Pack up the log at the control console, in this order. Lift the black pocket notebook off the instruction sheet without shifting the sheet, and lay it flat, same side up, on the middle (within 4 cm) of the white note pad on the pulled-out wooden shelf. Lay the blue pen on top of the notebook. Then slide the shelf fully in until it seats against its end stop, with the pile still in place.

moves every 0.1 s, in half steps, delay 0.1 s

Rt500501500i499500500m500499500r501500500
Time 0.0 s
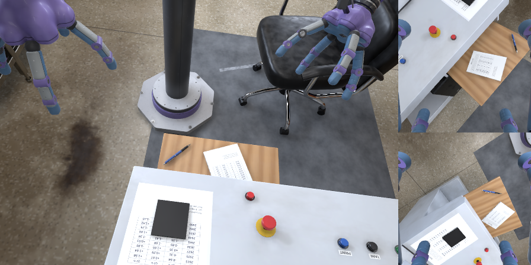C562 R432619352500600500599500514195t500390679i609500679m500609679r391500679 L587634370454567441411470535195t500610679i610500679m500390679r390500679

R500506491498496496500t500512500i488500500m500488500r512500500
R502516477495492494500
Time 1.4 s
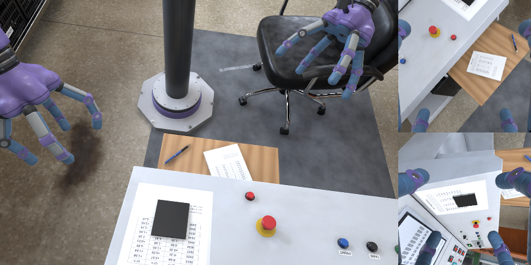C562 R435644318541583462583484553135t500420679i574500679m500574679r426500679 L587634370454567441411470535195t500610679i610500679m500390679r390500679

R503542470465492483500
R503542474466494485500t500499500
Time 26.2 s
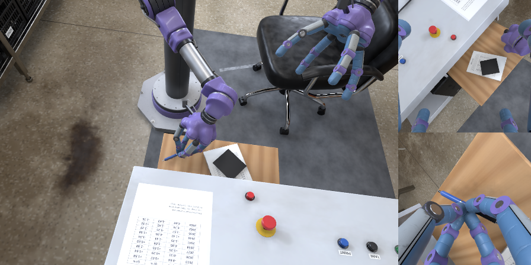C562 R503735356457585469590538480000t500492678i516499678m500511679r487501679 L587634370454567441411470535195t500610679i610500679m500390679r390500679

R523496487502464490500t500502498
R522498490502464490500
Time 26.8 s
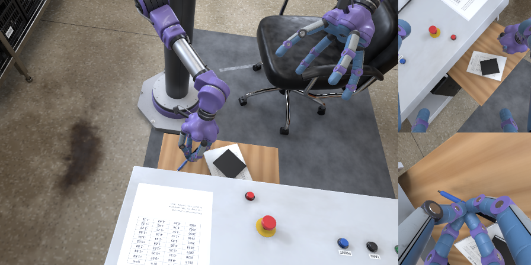C562 R511734352480589458594529518000t500491678i516499678m500511679r487501679 L587634370454567441411470535195t500610679i610500679m500390679r390500679

R528500493496464495500
R527500496496464495500
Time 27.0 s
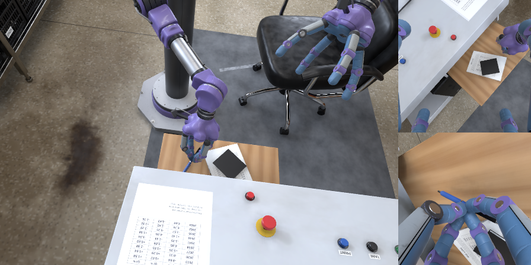C562 R514734351487589455591528530000t500491678i516499678m500511679r487501679 L587634370454567441411470535195t500610679i610500679m500390679r390500679

R528500498495464498500
R530500497495464498500
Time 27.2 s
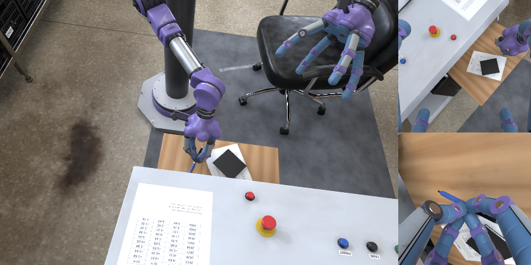C562 R517734351494588453587528541000t500491678i516499678m500511679r487501679 L587634370454567441411470535195t500610679i610500679m500390679r390500679

R531502501493464499500m502495497
R529500500493464499500t500502499
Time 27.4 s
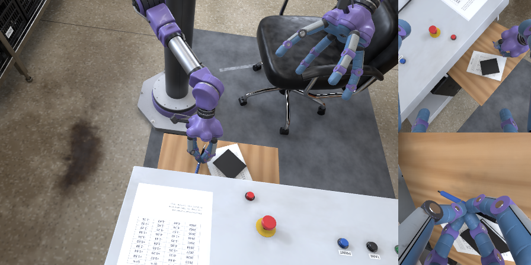C562 R521734350501587451581528552000t500491678i516499678m500511679r487501679 L587634370454567441411470535195t500610679i610500679m500390679r390500679

R531502501494464501500r504500498
R531500501492466502500
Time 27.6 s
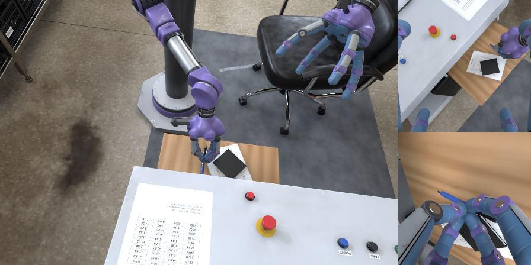C562 R524734350507586449573530561000t500491678i517499679m500511679r487501679 L587634370454567441411470535195t500610679i610500679m500390679r390500679

R532502502492466502500
R532502502494466501500
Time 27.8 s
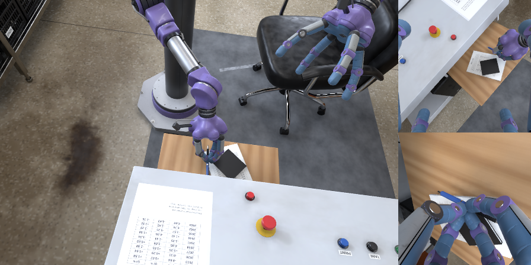C562 R528734350513584448565533569000t500491678i517499679m500511679r487501679 L587634370454567441411470535195t500610679i610500679m500390679r390500679

R531500501495466503500
R531500501495466503500
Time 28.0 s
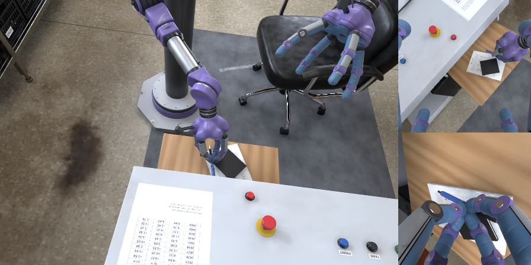C562 R532734350519583448555535576000t500491678i517499679m500511679r487501679 L587634370454567441411470535195t500610679i610500679m500390679r390500679

R532500502495466503500
R529500501495466503500
